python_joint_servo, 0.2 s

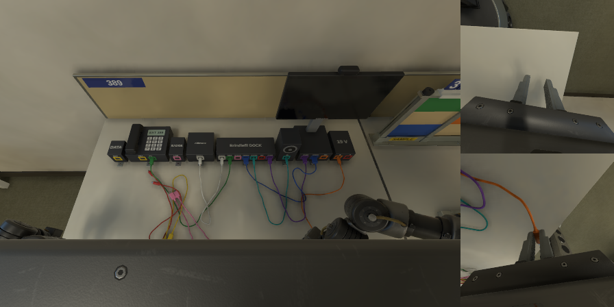R joints 18 50 -73 124 -69 -48 11, 176 -254 76, -10 12 -99, -74 -68 -1, 11. L joints -3 -6 64 108 3 -101 -77, 195 531 76, 0 0 -100, 17 99 0, 30. Torso joints 900. Base. Head 0 60. Camera 117 1 829, 50 0 -87, 0 -100 0
right.servo_j([0.321, 0.868, -1.272, 2.162, -1.203, -0.845, 0.199])
right.gripper.move(0.011)
left.servo_j([-0.059, -0.100, 1.113, 1.878, 0.058, -1.761, -1.346])
left.gripper.move(0.030)
torso.move(0.900)
base.move(0.000, 0.000, 0.000)
head.move(0.001, 1.046)

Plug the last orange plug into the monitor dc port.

right.servo_j([0.293, 1.006, -1.171, 2.134, -1.067, -0.725, 0.305])
right.gripper.move(0.000)
left.servo_j([-0.059, -0.100, 1.113, 1.879, 0.058, -1.761, -1.345])
head.move(0.000, 1.044)
